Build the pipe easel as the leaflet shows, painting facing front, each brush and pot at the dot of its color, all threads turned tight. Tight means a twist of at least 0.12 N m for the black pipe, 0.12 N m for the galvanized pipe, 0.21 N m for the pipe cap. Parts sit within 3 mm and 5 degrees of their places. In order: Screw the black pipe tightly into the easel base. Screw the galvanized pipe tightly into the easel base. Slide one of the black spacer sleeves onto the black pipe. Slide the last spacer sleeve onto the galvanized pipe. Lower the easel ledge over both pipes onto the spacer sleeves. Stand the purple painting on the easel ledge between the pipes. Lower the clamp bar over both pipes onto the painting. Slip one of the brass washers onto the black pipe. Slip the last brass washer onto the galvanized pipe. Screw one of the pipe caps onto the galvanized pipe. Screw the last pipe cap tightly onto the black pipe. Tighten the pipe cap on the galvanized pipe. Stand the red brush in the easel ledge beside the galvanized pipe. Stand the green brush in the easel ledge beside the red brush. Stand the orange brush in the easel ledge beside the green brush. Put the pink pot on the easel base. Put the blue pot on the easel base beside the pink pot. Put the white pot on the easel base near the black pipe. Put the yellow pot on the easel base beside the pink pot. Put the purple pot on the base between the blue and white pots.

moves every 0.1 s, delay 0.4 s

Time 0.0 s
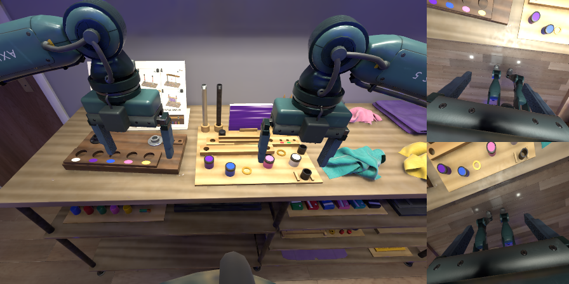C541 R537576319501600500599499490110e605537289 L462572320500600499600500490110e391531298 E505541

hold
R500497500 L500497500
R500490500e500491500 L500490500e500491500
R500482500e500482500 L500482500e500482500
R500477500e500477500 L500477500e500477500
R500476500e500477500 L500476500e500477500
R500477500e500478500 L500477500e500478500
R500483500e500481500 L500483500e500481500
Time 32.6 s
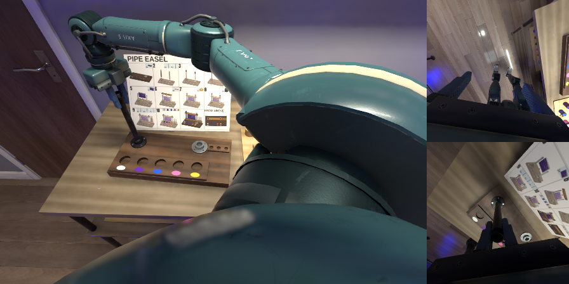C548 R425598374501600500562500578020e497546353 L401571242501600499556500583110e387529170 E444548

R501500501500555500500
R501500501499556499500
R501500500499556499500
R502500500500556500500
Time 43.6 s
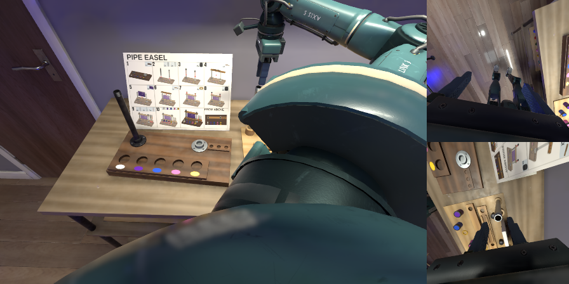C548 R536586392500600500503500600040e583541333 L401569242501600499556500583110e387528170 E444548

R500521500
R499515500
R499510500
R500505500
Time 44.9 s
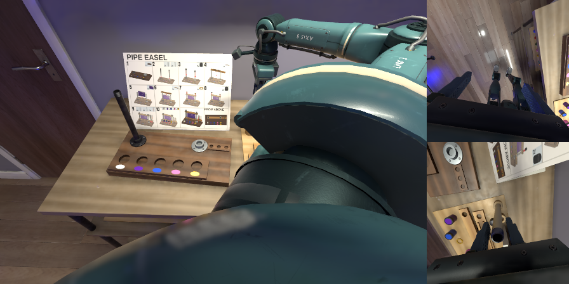C548 R536604392500600500504500600030e583540333 L401569242501600499556500583110e387528170 E444548

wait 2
R500490500
R500479500
R500470500500499500500e501503500
R499466500500495500500
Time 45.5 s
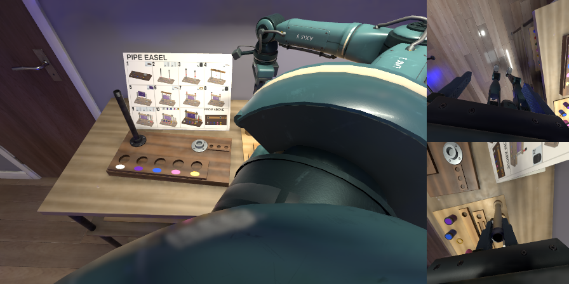C548 R536604392500600500504500600020e583540333 L401569242501600499556500583110e387528170 E444548

R493472498501479500500
R487484494500463500500
R484491493500455500500
R484495493500454501500e496501505
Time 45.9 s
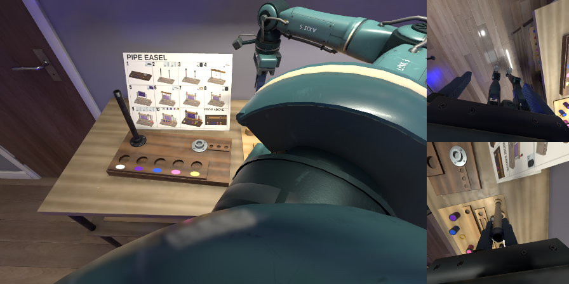C548 R536594392500600499502501600020e583541333 L401569242500600499556500583110e387528170 E444548

R484496492500454501500e496502504
R485497492500454500500e496502505
R486497493500454500500e496501504
R487498494500455500500e496501504
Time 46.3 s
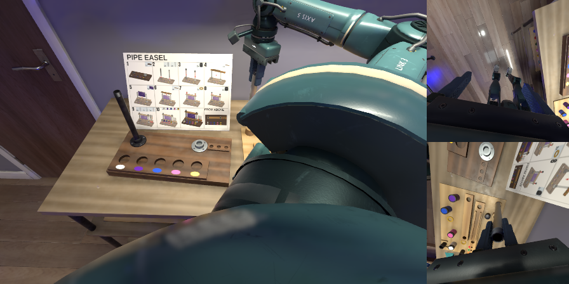C548 R530587390500600500449500586020e582541334 L401569242501600499556500583110e387528170 E444548

R487498494500454501500
R487498494500454501500
R487499494500454500500
R487499494500454500500
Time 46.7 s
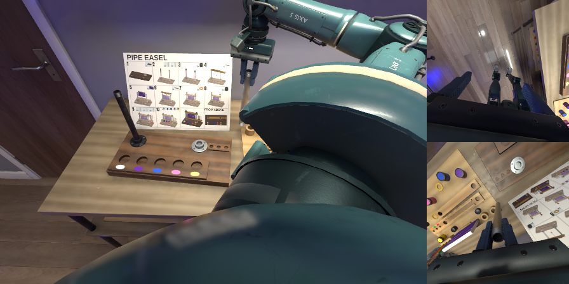C548 R524586387500600500406500533020e580541336 L401569242500600499556500583110e387528170 E444548

R488499494500453500500
R489499494500454501500
R488499495500455501500
R488499495500454500500
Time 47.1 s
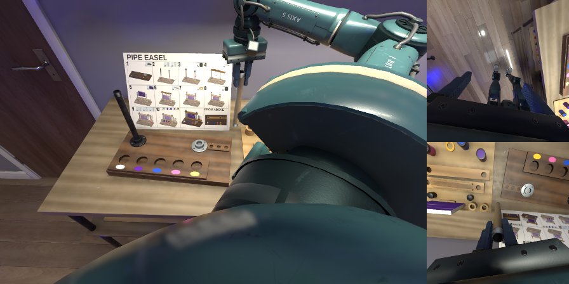C548 R518586384500600499407500464020e578541338 L401569242501600499556500583110e387528170 E444548

R488499494501454500500
R488499494500454500500
R488499494500454500500
R489499495500454500500
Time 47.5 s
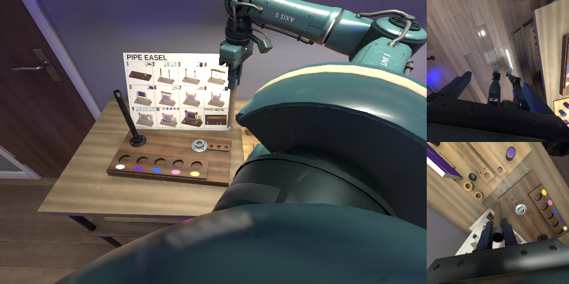C548 R512586382500600499452499412020e576541340 L401569242500600499556500583110e387528170 E444548

R488499495500454501500
R488499494500454500500
R488500494500454500500
R488500494500455500500
